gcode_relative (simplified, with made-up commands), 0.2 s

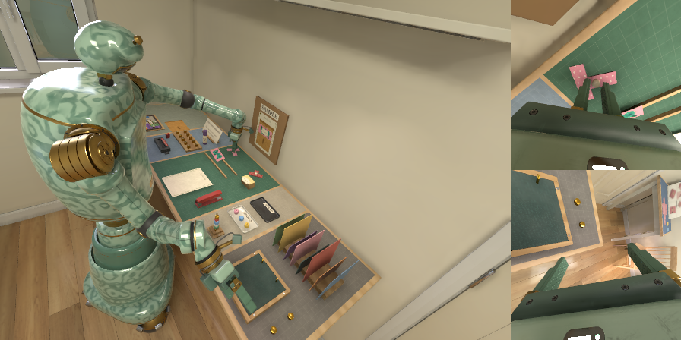R 437 -502 145, 55 -49 -67, 31 -63 72, 110. L 550 412 26, 0 0 -100, -39 -92 0, 21. Base. Camera 327 -767 777, 25 77 -59, 97 -19 15

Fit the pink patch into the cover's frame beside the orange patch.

T2 G91 G1 X0.5 Y-0.2 Z-6.5
